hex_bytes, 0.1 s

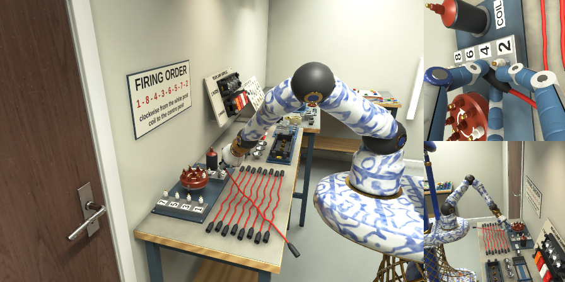R 42 519 1035, -28 71 65, 27 71 -65, 19, tips 0 -16 146, 5 7 143, -22 15 150. Base. Camera 623, -1 37 93, 100 3 0

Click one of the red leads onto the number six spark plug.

7F97AE87D800800800F92800800800800800800800800800800800800
